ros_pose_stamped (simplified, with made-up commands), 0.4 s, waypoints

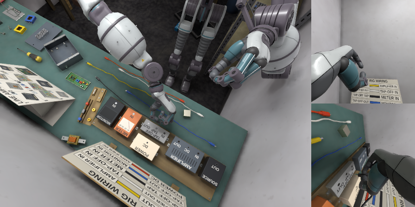R 756 -34 926, 75 -9 -65, 8 100 -5, 0, tips 24 42 134, 27 68 136, 9 55 79. L 688 70 1310, 68 -51 -52, -69 -21 -69, 5, tips 24 -40 133, 27 -77 135, 8 -54 93. Base. Camera 908 -16 1650, -32 -9 -94, -33 94 3
right_pose: {position: {x: 0.7565, y: -0.0342, z: 0.9260}, orientation: {x: 0.028, y: 0.908, z: -0.038, w: 0.416}}
right_gripper: {position: 0.0000}
right_thumb: {thumb_x: 0.0236, thumb_y: 0.0415, thumb_z: 0.1336}
right_index: {index_x: 0.0274, index_y: 0.0677, index_z: 0.1364}
right_middle: {middle_x: 0.0085, middle_y: 0.0552, middle_z: 0.0788}
left_pose: {position: {x: 0.6883, y: 0.0702, z: 1.3100}, orientation: {x: -0.609, y: 0.624, z: -0.483, w: 0.075}}
left_gripper: {position: 0.0048}
left_thumb: {thumb_x: 0.0244, thumb_y: -0.0401, thumb_z: 0.1334}
left_index: {index_x: 0.0265, index_y: -0.0767, index_z: 0.1350}
left_middle: {middle_x: 0.0084, middle_y: -0.0541, middle_z: 0.0928}
base: {forward: 0.0000, left: 0.0000, turn_left: 0.000}

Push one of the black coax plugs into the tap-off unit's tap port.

right_pose: {position: {x: 0.7694, y: -0.0383, z: 0.9191}, orientation: {x: -0.021, y: 0.896, z: -0.058, w: 0.441}}
right_gripper: {position: 0.0003}
right_thumb: {thumb_x: 0.0255, thumb_y: 0.0553, thumb_z: 0.1272}
right_index: {index_x: 0.0300, index_y: 0.0546, index_z: 0.1283}
right_middle: {middle_x: 0.0085, middle_y: 0.0552, middle_z: 0.0787}
left_pose: {position: {x: 0.6887, y: 0.0698, z: 1.3111}, orientation: {x: -0.609, y: 0.624, z: -0.484, w: 0.075}}
left_gripper: {position: 0.0052}
left_thumb: {thumb_x: 0.0244, thumb_y: -0.0394, thumb_z: 0.1335}
left_index: {index_x: 0.0258, index_y: -0.0768, index_z: 0.1354}
left_middle: {middle_x: 0.0092, middle_y: -0.0541, middle_z: 0.0931}
base: {forward: 0.0000, left: 0.0002, turn_left: 0.000}
